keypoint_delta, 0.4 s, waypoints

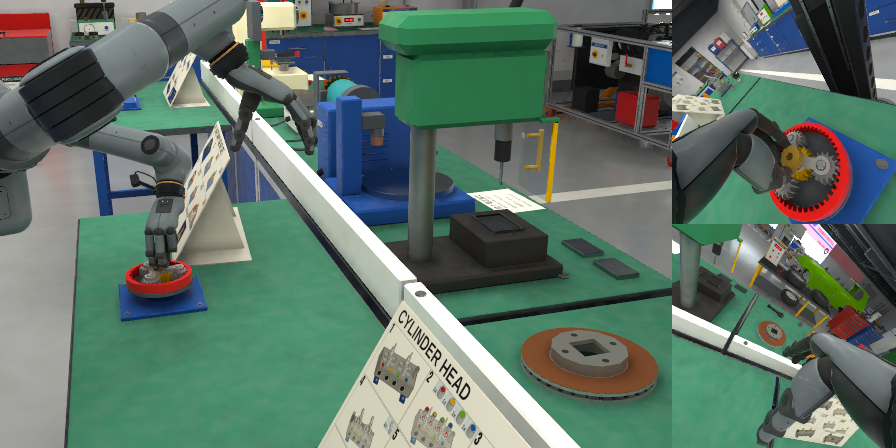R -104 304 1221, 0 100 0, 100 0 2, 96, tips 17 -13 122, 29 106 123, 6 107 125, -18 107 121. L -383 646 1557, 3 100 -1, 4 1 100, 17, tips 11 -30 122, 26 -69 125, 6 -60 122, -14 -43 56. Base. Camera 1559, 0 34 94, 100 1 0

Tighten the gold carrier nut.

R498499500500500500500500499 L494502499489500503505500495t500502500i500499500m500499500r500500500 B500500501
